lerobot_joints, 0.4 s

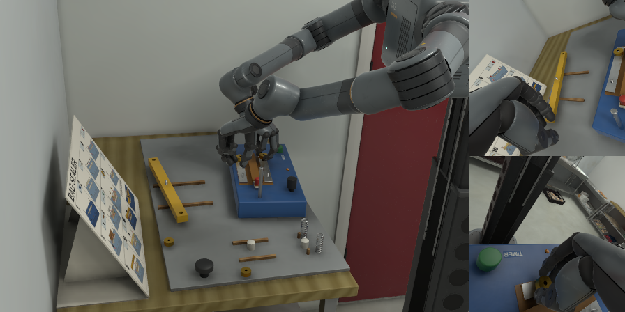R joints 37 47 -55 98 94 -83 -92, 430 -129 92, -1 0 -100, -74 67 0, 16, tips 16 29 123, 25 62 124, 6 62 124, -14 43 56. L joints 57 77 -84 125 42 -36 48, 520 150 207, -1 0 -100, -82 57 1, 12, tips 16 -33 124, 25 -61 125, 6 -61 124, -13 -40 67. Torso joints 850. Base. Camera 591 1430 840, -4 -90 -44, -100 3 3
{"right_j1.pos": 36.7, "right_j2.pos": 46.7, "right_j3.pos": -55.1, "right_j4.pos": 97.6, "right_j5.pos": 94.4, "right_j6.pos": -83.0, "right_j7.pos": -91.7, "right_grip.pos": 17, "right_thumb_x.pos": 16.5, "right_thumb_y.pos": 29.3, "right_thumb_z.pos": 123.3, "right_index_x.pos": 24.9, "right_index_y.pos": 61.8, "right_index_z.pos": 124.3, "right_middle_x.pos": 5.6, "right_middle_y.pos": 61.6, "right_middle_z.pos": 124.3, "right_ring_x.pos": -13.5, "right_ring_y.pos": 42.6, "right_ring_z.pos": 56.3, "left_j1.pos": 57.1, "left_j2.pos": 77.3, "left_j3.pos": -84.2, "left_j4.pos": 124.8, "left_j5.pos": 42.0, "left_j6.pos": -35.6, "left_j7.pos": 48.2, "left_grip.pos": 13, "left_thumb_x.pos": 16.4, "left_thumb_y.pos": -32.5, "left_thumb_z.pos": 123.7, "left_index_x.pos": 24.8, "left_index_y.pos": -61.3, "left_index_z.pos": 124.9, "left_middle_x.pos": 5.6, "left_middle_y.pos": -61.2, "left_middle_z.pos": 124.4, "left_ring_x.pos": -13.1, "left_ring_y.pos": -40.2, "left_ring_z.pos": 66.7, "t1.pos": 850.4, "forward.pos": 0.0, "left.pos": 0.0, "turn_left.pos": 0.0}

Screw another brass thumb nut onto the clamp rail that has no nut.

{"right_j1.pos": 35.2, "right_j2.pos": 47.5, "right_j3.pos": -54.3, "right_j4.pos": 98.8, "right_j5.pos": 93.7, "right_j6.pos": -80.6, "right_j7.pos": -89.4, "right_grip.pos": 1, "right_thumb_x.pos": 17.8, "right_thumb_y.pos": 41.2, "right_thumb_z.pos": 120.2, "right_index_x.pos": 23.9, "right_index_y.pos": 55.4, "right_index_z.pos": 122.2, "right_middle_x.pos": 5.6, "right_middle_y.pos": 56.0, "right_middle_z.pos": 122.2, "right_ring_x.pos": -13.4, "right_ring_y.pos": 42.4, "right_ring_z.pos": 56.6, "left_j1.pos": 57.1, "left_j2.pos": 77.3, "left_j3.pos": -84.2, "left_j4.pos": 124.8, "left_j5.pos": 41.9, "left_j6.pos": -35.7, "left_j7.pos": 48.2, "left_grip.pos": 13, "left_thumb_x.pos": 16.5, "left_thumb_y.pos": -32.8, "left_thumb_z.pos": 123.9, "left_index_x.pos": 24.9, "left_index_y.pos": -60.8, "left_index_z.pos": 125.1, "left_middle_x.pos": 5.6, "left_middle_y.pos": -61.2, "left_middle_z.pos": 124.7, "left_ring_x.pos": -13.3, "left_ring_y.pos": -40.3, "left_ring_z.pos": 66.0, "t1.pos": 850.4, "forward.pos": 0.0, "left.pos": 0.0, "turn_left.pos": 0.0}
